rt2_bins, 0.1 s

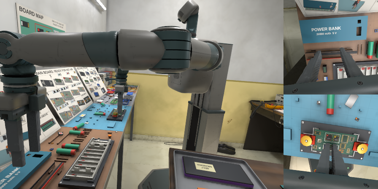R 447 -39 35, 0 0 -100, -25 -97 0, 7. L 727 483 96, 0 0 -100, -17 -99 0, 50. Base. Camera 533 894 352, -22 -95 -21, -97 21 7

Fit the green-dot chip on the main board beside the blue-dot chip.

0 128 128 128 129 128 128 255 128 128 128 128 128 128 154 128 128 128
